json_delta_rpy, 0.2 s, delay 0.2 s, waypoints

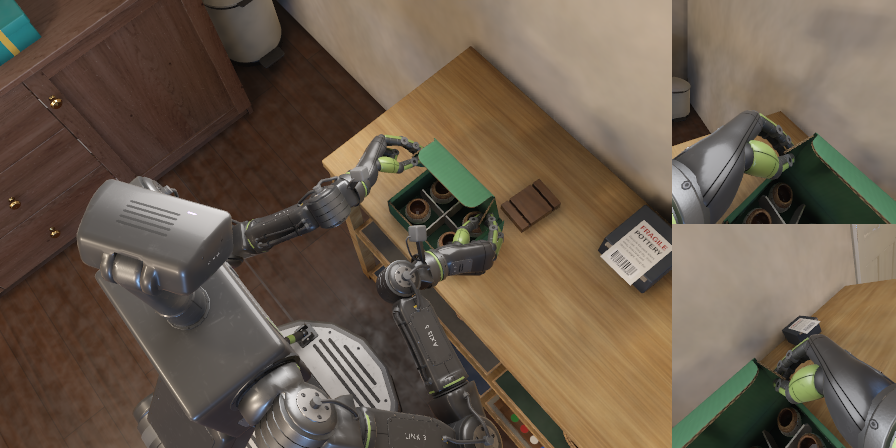R 522 -101 160, 76 46 -45, 53 -85 4, 0, tips 16 38 124, 23 53 126, 7 51 125, -10 42 56, -22 41 51. L 518 91 156, 78 -43 -45, -50 -86 -4, 0, tips 16 -39 124, 24 -53 125, 7 -52 125, -10 -43 56, -22 -42 51. Base. Camera 129 -442 1450, 13 37 -92, 78 -61 -14

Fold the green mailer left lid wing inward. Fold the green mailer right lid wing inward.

{"right": {"position": {"x": -4.2, "y": 12.8, "z": -4.5}, "rotation": {"roll": 0.0, "pitch": -0.4, "yaw": -3.7}, "thumb": {"thumb_x": 1.0, "thumb_y": 12.1, "thumb_z": -4.3}, "index": {"index_x": -0.7, "index_y": -7.3, "index_z": -2.6}, "middle": {"middle_x": -1.0, "middle_y": -5.8, "middle_z": -4.1}, "ring": {"ring_x": -0.6, "ring_y": 1.0, "ring_z": -0.5}, "little": {"little_x": 0.7, "little_y": -0.9, "little_z": 0.7}}, "left": {"position": {"x": -3.5, "y": -11.0, "z": -5.8}, "rotation": {"roll": 0.1, "pitch": -0.4, "yaw": 4.2}, "grip": 0.01, "thumb": {"thumb_x": 0.5, "thumb_y": -12.5, "thumb_z": -4.4}, "index": {"index_x": -2.2, "index_y": 7.0, "index_z": -2.5}, "middle": {"middle_x": -0.9, "middle_y": 7.9, "middle_z": -3.9}, "ring": {"ring_x": -0.9, "ring_y": 0.1, "ring_z": 0.0}, "little": {"little_x": 0.4, "little_y": 0.0, "little_z": 0.0}}, "base": {"forward": 0.1, "left": 0.0, "turn_left": 0.0}}
